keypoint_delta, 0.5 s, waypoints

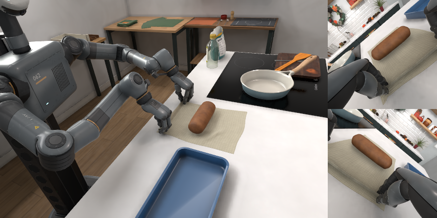R -59 574 703, 0 100 1, 87 1 -48, 0, tips 17 38 125, 24 53 126, 6 52 126, -13 47 121. L 38 574 887, -1 100 0, -87 -1 49, 0, tips 17 -37 125, 24 -52 125, 6 -50 126, -13 -47 121. Base. Camera 592, -6 57 82, 99 10 0

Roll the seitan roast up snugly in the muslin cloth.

R505484498499500500499500500t501513496i499491497m500495498r500500500 L505480497500499500500500500t501487496i499508497m500504498r500500500 B500500500
